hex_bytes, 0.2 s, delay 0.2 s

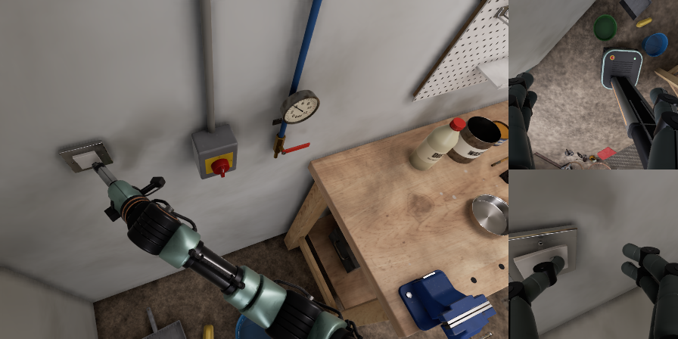R -275 667 339, -62 47 62, 33 88 -33, 65, tips 0 -42 145, 12 41 147, -12 41 147. L -123 563 -522, 0 100 0, 40 0 92, 126, tips 0 75 145, 12 -74 147, -12 -74 147. Camera 1865, 7 86 50, 100 -9 0

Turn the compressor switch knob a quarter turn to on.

7E88A16EB81E8417C2791800800800800800800800800800800800800800800800000800800800800800800800800800
